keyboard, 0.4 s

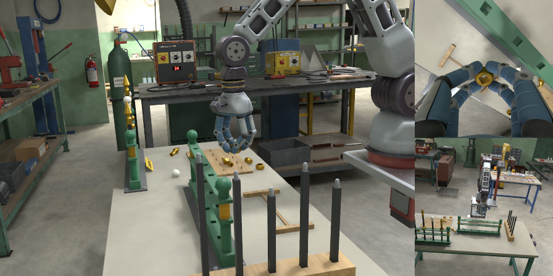R 60 290 960, 0 100 1, -79 0 61, 4, tips 19 -9 145, 18 11 146, -18 14 145, -18 -12 146. Base. Camera 505, -1 26 96, 100 5 0

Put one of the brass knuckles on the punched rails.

> a35 r1 s105 q16 x4
